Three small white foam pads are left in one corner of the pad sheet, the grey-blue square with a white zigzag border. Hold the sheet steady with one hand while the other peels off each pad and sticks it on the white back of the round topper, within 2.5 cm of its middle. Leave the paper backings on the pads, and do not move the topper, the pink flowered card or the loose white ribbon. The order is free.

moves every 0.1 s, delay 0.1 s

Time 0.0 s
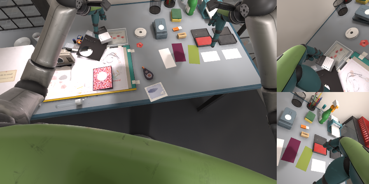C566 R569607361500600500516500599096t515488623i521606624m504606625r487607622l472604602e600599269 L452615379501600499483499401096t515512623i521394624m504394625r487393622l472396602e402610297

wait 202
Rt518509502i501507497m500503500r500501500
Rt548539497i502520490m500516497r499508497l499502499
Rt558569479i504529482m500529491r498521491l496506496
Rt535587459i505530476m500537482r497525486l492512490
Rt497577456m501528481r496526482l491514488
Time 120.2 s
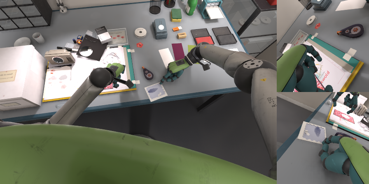C566 R539674340486594468402483491000t532578594i528610621m506540564r490538559l478537555e573584296 L473657335499600503475503403042t514492617i515415618m507456574r490460566l478461559e405628252

L532501492501482500500e545512494
Ri497492503 L532502493501482501500e535507505
L532501493502481501500e528504514
L532501493501481500500e527502518
L531502493501482500500e532502513
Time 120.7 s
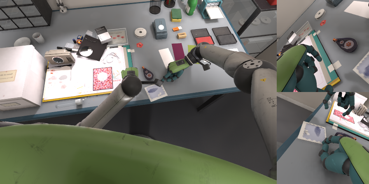C566 R539674340486594468402482491000t532578594i529610621m506540564r490538559l478537555e573584296 L490657330498600505510505401041t515492617i515415618m507456574r490460566l478461559e428634251

L525501494501482500500e536501503
L521501495501482500500e536500499
L524503495501484499500e531498508
L530505493500486499500e526496518
L531508493500489500500e522495522
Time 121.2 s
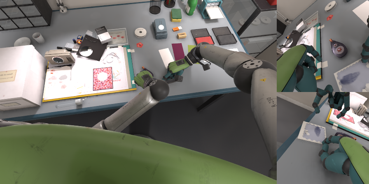C566 R539674340486594468402482491000t532578594i529610621m506540564r490538559l478537555e573584296 L505659327497600505542506409041t515492617i515415618m507456574r490460566l478461559e445634255

L529510494500492500500e518494521
Ri497491503 L522508495500495500500e514495516
L514505497500496500500e510497509
L507503499
hold
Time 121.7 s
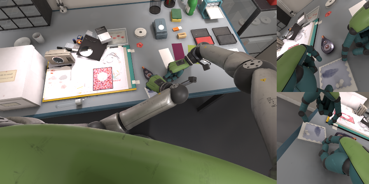C566 R539674340486594468402482491000t532578594i529610621m506540564r490538559l478537555e573584296 L517662324496600506553507416041t515492617i515415618m507456574r490460566l478461559e455632264

hold
hold
hold
hold
hold
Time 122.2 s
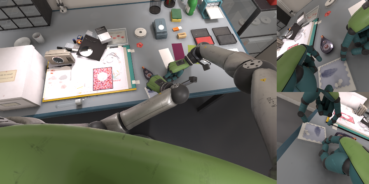C566 R539674340486594468402482491000t532578594i529610621m506540564r490538559l478537555e573584296 L517662324496600505553507416041t515492617i515415618m507456574r490460566l478461559e455632265

hold
Ri497491504
hold
hold
Ri497490503
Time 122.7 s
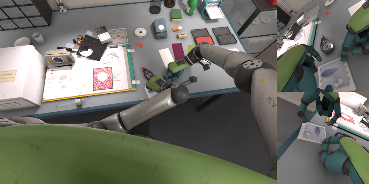C566 R539674340486594468402482491000t532578594i529610622m506540564r490538559l478537555e573584296 L517662324496600505553507415041t515492617i515415618m507456574r490460566l478461559e455632265

Ri497489503
hold
Ri497491502 L500501500
Ri497492502 L500503500e497500504
R501505499 L500505500e495499507
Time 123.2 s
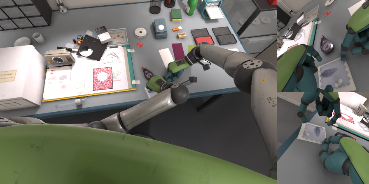C566 R539674340486594468402482491000t532578594i529609622m506540564r490538559l478537555e573584296 L517663324496600505553507415041t515492617i515415618m507456574r490460566l478461559e455632264

L500505501e496499508
L501504501e496499507
L500504501e496499507
L500505500e495499507
Ri497492503 L500505500e496499507
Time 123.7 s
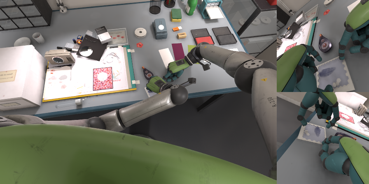C566 R539674340486594468402482491000t532578594i529609621m506540564r490538559l478537555e574584296 L517665324496600505553507416041t515492617i515415618m507456574r490460566l478461559e453631268

L500505500e496499507
L500505500e496499507
L500505500e497499506
L500505501500500499500
L501504501
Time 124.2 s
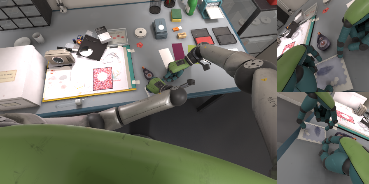C566 R539674340486594468402482491000t532578594i529610621m506540564r490538559l478537555e574584296 L517668324496600505553507416041t515492617i515415618m507456574r490460566l478461559e451630272

L500503500
L500503500
Ri497492502 L500503500
L500500500
hold
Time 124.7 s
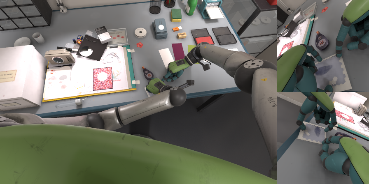C566 R539674340486594468402482491000t532578594i529610621m506540564r490538559l478537555e574584296 L517669324497600505553506416041t515492617i515415618m507456574r490460566l478461559e451631272

hold
hold
hold
Ri497491503
Lt501500500
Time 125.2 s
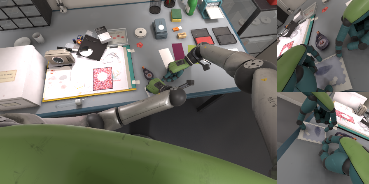C566 R539674340486594468402483491000t532578594i529610621m506540564r490538559l478537555e574584296 L517669324497600505553506416041t515492617i515415618m507456574r490460566l478461559e451631272

hold
hold
hold
hold
hold
